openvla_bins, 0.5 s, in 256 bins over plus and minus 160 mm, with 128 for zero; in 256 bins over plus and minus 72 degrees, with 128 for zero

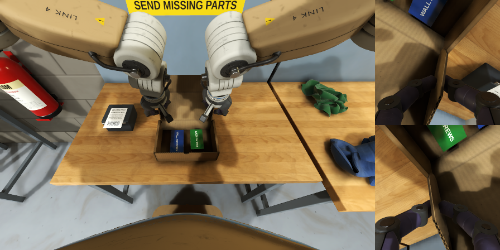R 98 -55 524, 10 22 97, -82 -53 21, 0, tips 0 -8 146, 0 8 146. L -106 -53 522, -11 22 97, -81 54 -21, 0, tips 0 9 146, 0 -7 146. Base. Head 0 53. Camera 559, 0 -60 -80

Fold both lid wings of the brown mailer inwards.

138 128 128 128 103 77 54 128 108 131 128 147 131 118 127 129 127 154 179 53 128 147 130 128 109 131 128 128 128 128 128
